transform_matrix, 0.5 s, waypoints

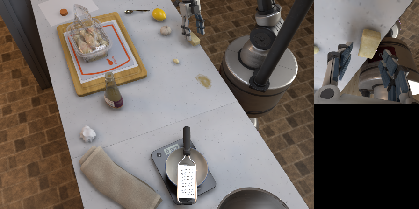R 341 -7 56, -36 23 -90, -55 -83 0, 68. Camera 127 1020 1013, 19 -50 -84, -92 -39 2
matrix: 0.754 -0.552 -0.356 0.341 -0.500 -0.834 0.234 -0.007 -0.426 0.002 -0.905 0.056; gripper: 0.068

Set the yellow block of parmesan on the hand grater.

matrix: 0.760 -0.550 -0.347 0.338 -0.498 -0.835 0.233 -0.004 -0.418 -0.004 -0.908 0.031
